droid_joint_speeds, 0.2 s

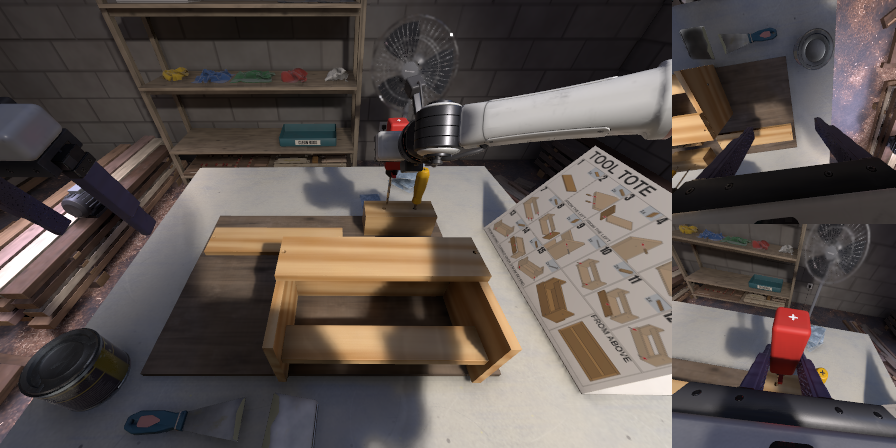R joints 115 26 -124 92 -127 49 87, 699 -134 235, 81 2 -59, 3 -100 1, 42. L joints 138 71 -112 119 -77 93 46, 412 325 289, 26 0 -97, 1 100 0, 112. Torso joints 315. Base. Head 0 43. Camera 153 0 529, 73 0 -68, 0 -100 0

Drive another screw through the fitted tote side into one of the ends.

[0.21, 0.12, -0.01, -0.08, 1.00, -0.31, -1.20, 0.75, 0.00, 0.00, 0.00, -0.01, 0.01, 0.01, 0.00, 0.13, -0.004, 0.000, 0.000, 0.00, 0.00, 0.00]
